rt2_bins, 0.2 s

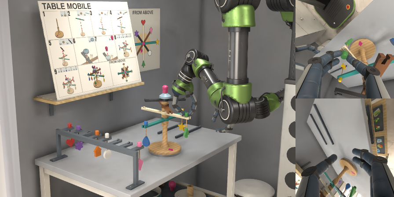R 326 -140 870, 70 3 -72, -70 26 -67, 37, tips 0 -28 145, 12 27 147, -12 26 147. L 376 54 964, 1 -25 -97, 72 67 -17, 13, tips 0 12 145, 12 -16 146, -12 -20 147. Base. Camera -534 1478 1405, 60 -77 -22, -79 -62 0

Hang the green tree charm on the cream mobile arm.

0 128 128 128 128 128 128 180 128 128 128 128 128 128 128 128 128 128 128 128 128 128 128 216 128 130 128 128 125 128 128 126 128 128 128 128
